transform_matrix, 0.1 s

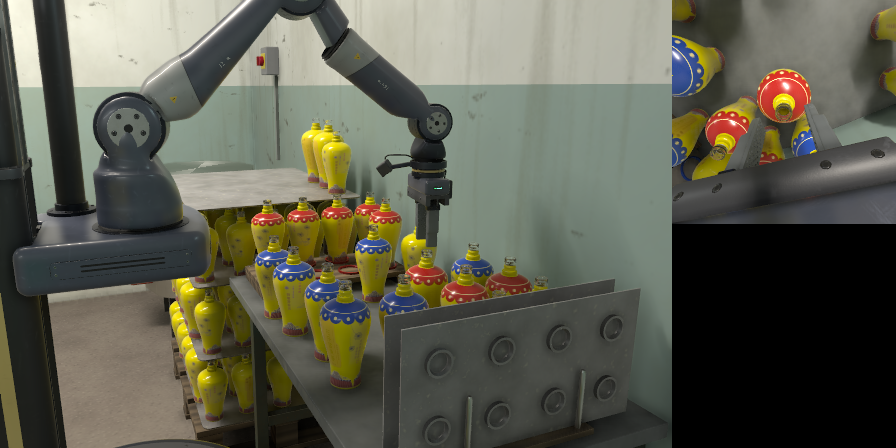R 586 -89 212, 0 0 -100, 17 98 0, 48. Base. Camera 25 -1059 504, 35 91 -23, 93 -36 -1
matrix: -0.985 0.174 -0.001 0.586 0.174 0.985 -0.002 -0.089 0.001 -0.002 -1.000 0.212; gripper: 0.048
base: 0.000 0.000 0.000

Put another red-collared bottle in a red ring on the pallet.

matrix: -0.985 0.174 -0.001 0.586 0.174 0.985 -0.002 -0.090 0.001 -0.002 -1.000 0.197
